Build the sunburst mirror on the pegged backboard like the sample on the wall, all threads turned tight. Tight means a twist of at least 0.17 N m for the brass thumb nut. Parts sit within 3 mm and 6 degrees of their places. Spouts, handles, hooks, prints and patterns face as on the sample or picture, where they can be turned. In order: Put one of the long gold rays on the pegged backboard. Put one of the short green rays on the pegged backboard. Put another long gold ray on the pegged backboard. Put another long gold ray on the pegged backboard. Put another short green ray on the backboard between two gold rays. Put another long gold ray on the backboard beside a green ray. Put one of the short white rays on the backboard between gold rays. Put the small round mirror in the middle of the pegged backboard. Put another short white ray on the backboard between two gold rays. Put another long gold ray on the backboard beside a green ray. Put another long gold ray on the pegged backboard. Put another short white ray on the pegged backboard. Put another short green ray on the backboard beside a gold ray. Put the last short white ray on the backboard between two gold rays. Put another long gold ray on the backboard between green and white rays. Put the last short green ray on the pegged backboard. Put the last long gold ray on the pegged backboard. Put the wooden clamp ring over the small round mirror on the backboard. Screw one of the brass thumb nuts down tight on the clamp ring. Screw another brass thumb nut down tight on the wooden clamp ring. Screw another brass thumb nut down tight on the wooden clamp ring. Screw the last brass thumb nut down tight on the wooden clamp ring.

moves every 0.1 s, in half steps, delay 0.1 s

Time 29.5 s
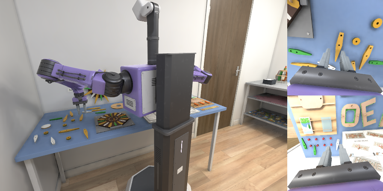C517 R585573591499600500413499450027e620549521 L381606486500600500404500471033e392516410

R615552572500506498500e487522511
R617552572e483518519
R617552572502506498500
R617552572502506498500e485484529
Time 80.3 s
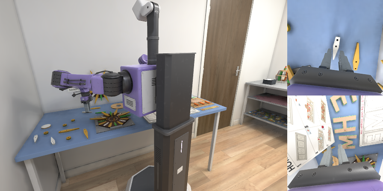C517 R500567545500600500540500408021e583513551 L383611507500600500502500600026e392530428

hold
hold
hold
hold
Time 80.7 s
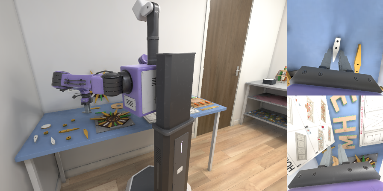C517 R500567545500600500540500408021e583513551 L383613507500600500502500600026e392531428

L500500500500500500474
hold
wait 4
L500490500
L500474500
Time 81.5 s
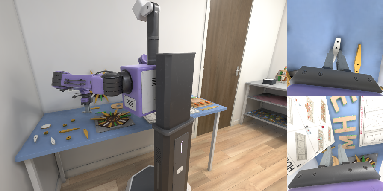C517 R500567545500600500540500408021e583513551 L383613507500600500502500600015e392531428

L500458500e498490491
L500450498e498482489
L502454500e498488489
L500470500e499490494
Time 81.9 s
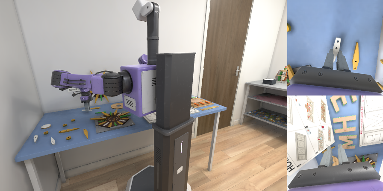C517 R500567545500600500540500408021e583513551 L383607507500600500502500600015e392529427

Le500494498
hold
hold
hold
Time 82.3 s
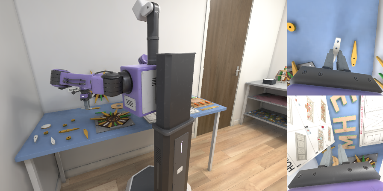C517 R500567545500600500540500408021e583513551 L383605507500600500502500600015e392528427

L502482498500492500500
L511468498500484500500
L539464492500470500500
L571476486500460500500
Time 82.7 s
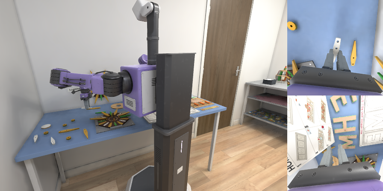C517 R500567545500600500540500408021e583513551 L384602507500600500497500600015e392525426

L597488479498452500500e500476484
L608496478498450500500
L610498476498450500500
L610500476500450498500
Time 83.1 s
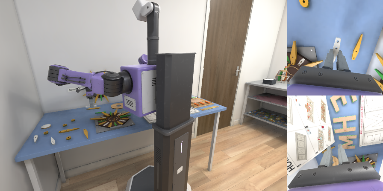C517 R500567545500600500540500408021e583513551 L398599504500600500472500596015e392521424

L610500476500448498500
L610500476500448498500e508474510
L610500476498448500500e510474519
L612500478498450500500
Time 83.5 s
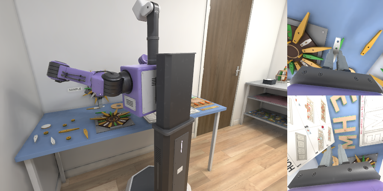C517 R500567545500600500540500408021e583513551 L416599500500600501446499584015e393517425

L612500478498450500500
L610500478500450498500
L610500476500448498500e524468540
L608502476500448498500e527470545
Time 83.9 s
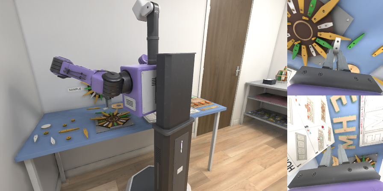C517 R500567545500600500540500408021e583513551 L436599496500600500422500563015e396511430

L601512478500450500500e529476552
L586524481498454500500
L558536487500468498500
L532538495500482498500
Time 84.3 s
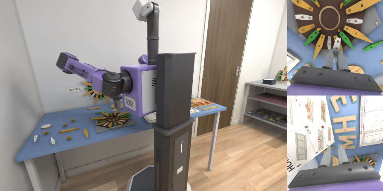C517 R500567545500600500540500408021e583513551 L450602493499600500410499543015e401508439

L511530498
hold
L500508500
L500502500
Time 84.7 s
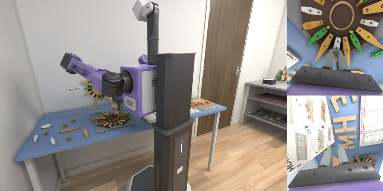C517 R500567545500600500540500408021e583513551 L452606493500600500408500538015e402509441

hold
hold
L500504500500498500500
L500508500
L500510500
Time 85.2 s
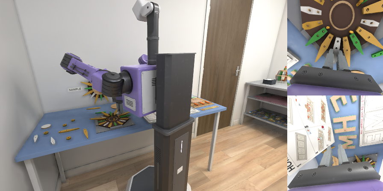C517 R500567545500600500540500408021e583513551 L452607493500600500407500538015e402509441

L500512500
L500512500
L500514498
L500510500
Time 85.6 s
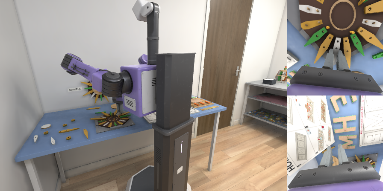C517 R500567545500600500540500408021e583513551 L452609493500600500407500537015e402510442

hold
hold
L500502500500500500510
L500502500500500500506
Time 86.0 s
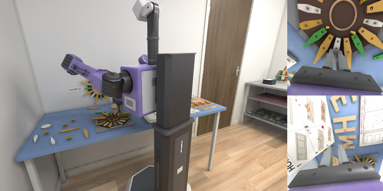C517 R500567545500600500540500408021e583513551 L452609493500600500407500537024e402510442

hold
hold
L500498498
L500482498
L494464499500498500500e496486481
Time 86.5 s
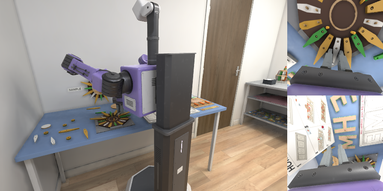C517 R500567545500600500540500408021e583513551 L452609493500600500407500537021e402510442

L471446491500490500500e486476454
L443440481500480500500e476474425
L407454466500472500500e468484398
L382474459500466500500e465496383
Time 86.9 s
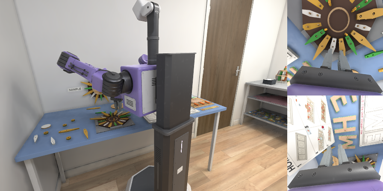C517 R500567545500600500540500408021e583513551 L445600491500600500404500530021e399506432

L367490453498464500500e466514379
L361498452500462500540e474522381
L360500449498462502540e479528384
L360502449500462502539
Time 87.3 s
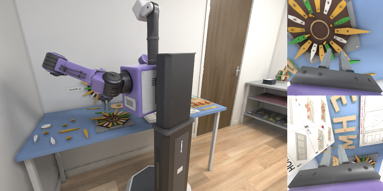C517 R500567545500600500540500408021e583513551 L424599483501600500400501510058e394509412

L360500449500462502500
L359502451500462502500
L359500451498462502500e502534420
L357502451498462502500
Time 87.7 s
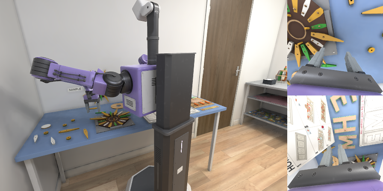C517 R500567545500600500540500408021e583513551 L401599475500600501401501488066e393514397

L358500449498462502500
L358502449500462502500
L358500449500462502500
L357500451500462502500
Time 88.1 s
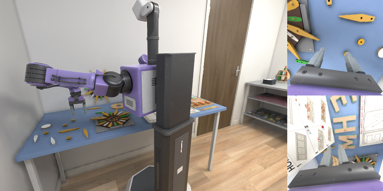C517 R500567545500600500540500408021e583513551 L379599467501600500405501468066e394519388

L357500451500462502500e500514492
L357500451500462502500e497510503
L360502449500462502500e495506513
L360500449500464502500e492500527
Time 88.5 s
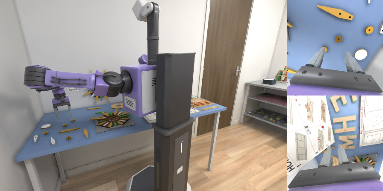C517 R500567545500600500540500408021e583513551 L354599458501600501416501447066e394521388

L363504452498464502500e489502540
L375510457500466502500
L408524471500474502500
L448534484
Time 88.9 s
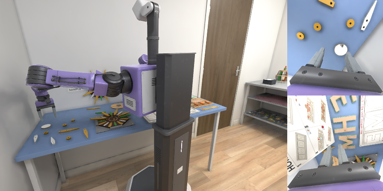C517 R500567545500600500540500408021e583513551 L336601452501600500425501433066e392521394

L479530495500494502500
L494520499
hold
L500504500
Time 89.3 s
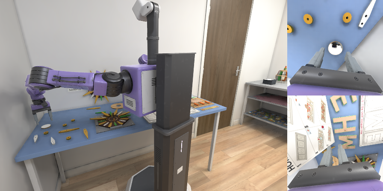C517 R500567545500600500540500408021e583513551 L334605451500600500427500432066e391523397

hold
hold
L500500500
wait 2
L500510498
L503520497
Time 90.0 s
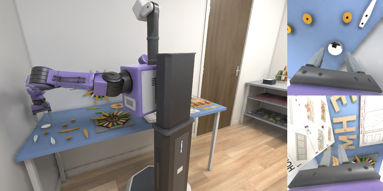C517 R500567545500600500540500408021e583513551 L334605451500600500427500432066e391523397

L503532497
L502536498
L502534498
L500526500
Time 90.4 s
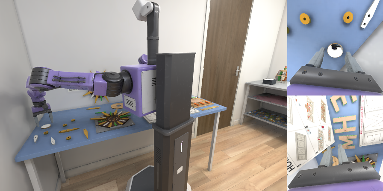C517 R500567545500600500540500408021e583513551 L334610451500600500427500432066e391524398

hold
L500506500
hold
L500500500500500500460
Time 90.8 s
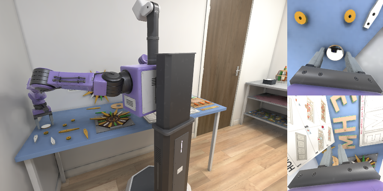C517 R500567545500600500540500408021e583513551 L334613451500600500427500432066e391525399

L500500500500500500460
L500500500500500500460
L500500500500500500490
L500498500500500500490
L500484500500500500490
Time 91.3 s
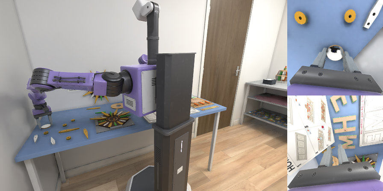C517 R500567545500600500540500408021e583513551 L334613451500600500427500432052e391525399

L500466500
L500452500
L502448498
L502462498
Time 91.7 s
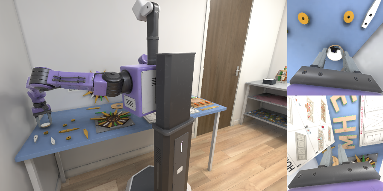C517 R500567545500600500540500408021e583513551 L334608451500600500427500432052e391523397

hold
L500492500
hold
hold
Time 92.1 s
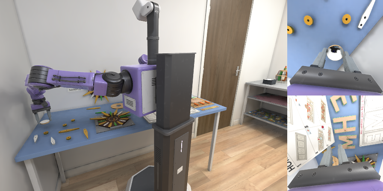C517 R500567545500600500540500408021e583513551 L334604451500600500427500432052e392522396

hold
L503484503
L513470507e503498486
L546464525
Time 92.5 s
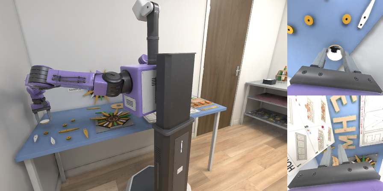C517 R500567545500600500540500408021e583513551 L335602451500600500427500432052e392521395

L580470543
L610478558
L617484562
L602488554
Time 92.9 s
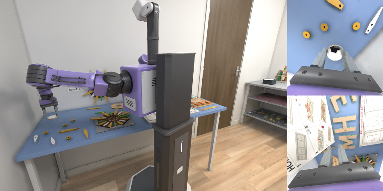C517 R500567545500600500540500408021e583513551 L349598459499600500427499432052e393519392

L577492540
L546496523
hold
hold
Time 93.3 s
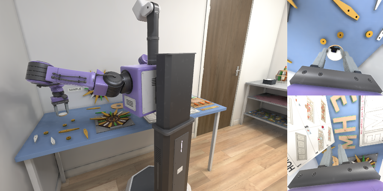C517 R500567545500600500540500408021e583513551 L359597464500600500427500432052e394517392

hold
hold
B500500504
B500500515
B500500532
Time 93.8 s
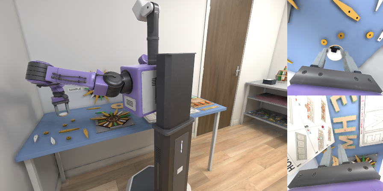C517 R497567545500600500542500409021e582513552 L359597461500600500429500430052e394517390

L498500498 B500500550
R497498497 B500500563
L499500496 B500500572
L499500496e499510496 B500500576
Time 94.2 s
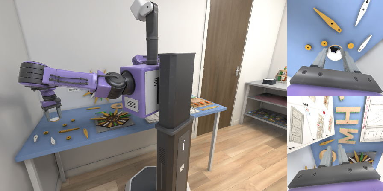C517 R481567540500600500555500417021e562513560 L356597436500600500440500420052e403517371

R498500500 L501500496500498500500 B500500576
L500500498 B500500571
B500500561
R502500500 B500500548
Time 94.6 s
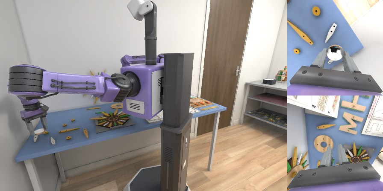C517 R459567528500600500572500430021e536513566 L359597400500600500459500409052e418518348

L501498504 B500500532
R503500503 B499500514
R503500503 L501498506498502500500 B491500496
B478500483
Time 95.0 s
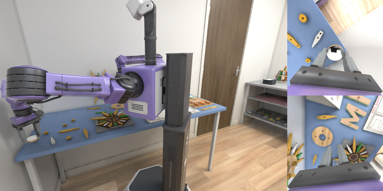C517 R456567526500600500574500433021e530513566 L361597394500600500462500407052e423518342

B467501477
B468501478
L505496497502500502500 B480500486
hold
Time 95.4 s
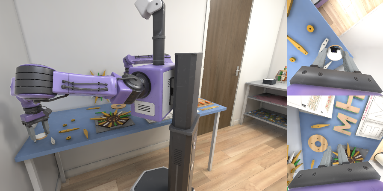C517 R474566523499600500570501429021e548513560 L371596398499600500456499410052e428517343

hold
hold
hold
L504494499
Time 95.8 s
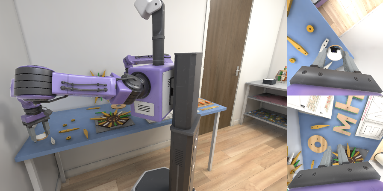C517 R471567524500600500571500429021e547513560 L369597398500600500457500410052e428518343

hold
hold
hold
hold
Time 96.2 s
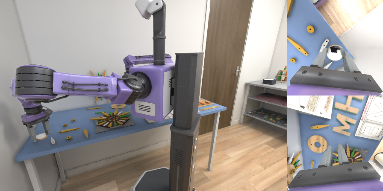C517 R471567524500600500571500429021e547513560 L369597398500600500457500410052e428518343

hold
R511500515500508500500 L514500511
R521500536498516498500 L527502527
R539500564499528496500 L552502551500498500500
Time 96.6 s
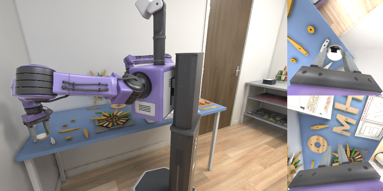C517 R473567525500600500568500427021e549514560 L371597399500600500457500410052e428517343

R552500588497538493500 L574500572
R563500603495546493500 L592500589500496500500e491482522
R566500607496550491500 L601500597
R572502605496552491500 L604502600500496498500
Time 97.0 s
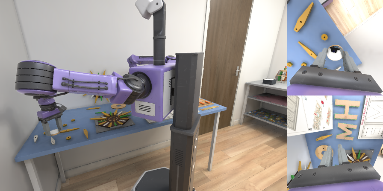C517 R482567540503600497550496413021e561519560 L384597412499600499458499409052e427514346

R578506598496552491500 L604502602
R589512584495552493500 L604504602502496498500e479466563
R601520568495550493504 L604502602e480468571
R612528548495550493500 L604502600e480468579
